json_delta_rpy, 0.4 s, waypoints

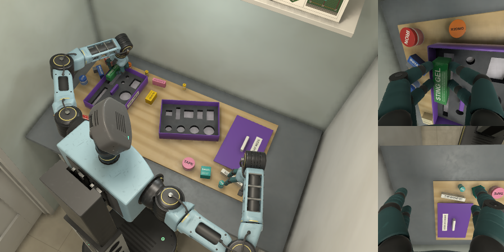R 352 -370 219, 0 0 -100, -25 97 0, 112, tips 19 -66 131, 19 66 131, -19 66 131, -19 -66 131. L 508 493 94, -6 31 -95, 17 -93 -32, 24, tips 19 20 130, 19 -21 131, -19 -20 131, -19 20 130. Base. Camera -223 -514 1555, 41 30 -86, 64 -77 3

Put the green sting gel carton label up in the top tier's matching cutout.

{"right": {"position": {"x": -0.2, "y": 0.0, "z": 0.1}, "rotation": {"roll": 0.0, "pitch": 0.0, "yaw": -0.3}}, "left": {"position": {"x": 0.0, "y": 0.0, "z": -32.0}, "rotation": {"roll": 0.2, "pitch": 0.1, "yaw": 0.0}, "grip": 0.08, "thumb": {"thumb_x": 0.0, "thumb_y": -7.6, "thumb_z": -2.7}, "index": {"index_x": 0.0, "index_y": 12.5, "index_z": -4.2}, "middle": {"middle_x": 0.0, "middle_y": 12.3, "middle_z": -4.0}, "ring": {"ring_x": 0.0, "ring_y": -11.3, "ring_z": -4.1}}}
